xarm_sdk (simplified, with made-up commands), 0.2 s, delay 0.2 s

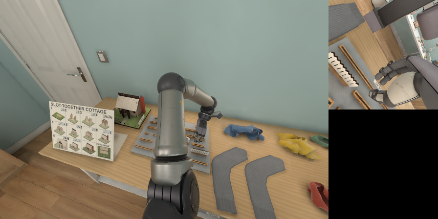R -5 -479 133, 22 1 -98, 1 100 1, 18, tips 12 24 105, 20 54 105, 5 54 105, -8 34 55. Base. Head -75 40. Camera 72 -85 641, 20 -74 -64, -96 -27 0
arm.set_servo_cartesian([-4.6, -478.7, 133.3, 179.3, 12.4, 179.4])
arm.set_gripper_position(185)
arm.move_thumb(12.4, 24.0, 104.5)
arm.move_index(19.7, 54.2, 104.9)
arm.move_middle(4.8, 54.1, 105.0)
arm.move_ring(-8.1, 33.8, 55.5)
base.move(0.0, 0.0, 0.0)
head.move(-74.5, 40.0)

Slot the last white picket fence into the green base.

arm.set_servo_cartesian([-46.3, -464.0, 94.4, 180.0, 17.0, 179.6])
arm.set_gripper_position(188)
arm.move_thumb(12.3, 24.0, 104.5)
arm.move_index(19.7, 54.1, 105.0)
arm.move_middle(4.8, 54.2, 105.0)
arm.move_ring(-8.1, 33.9, 55.3)
base.move(0.3, -0.1, 0.0)
head.move(-74.4, 40.0)
